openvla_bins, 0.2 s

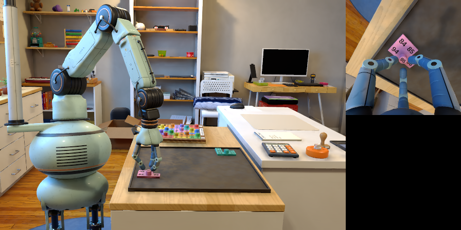R -86 187 1170, -2 98 21, 97 -3 23, 26, tips 0 -22 145, 18 10 145, -18 10 145. Base. Camera 1197, 2 -98 -21

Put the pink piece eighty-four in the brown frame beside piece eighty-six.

128 138 130 128 128 128 40 128 128 129 128 128 130 128 128 130 128 128 128
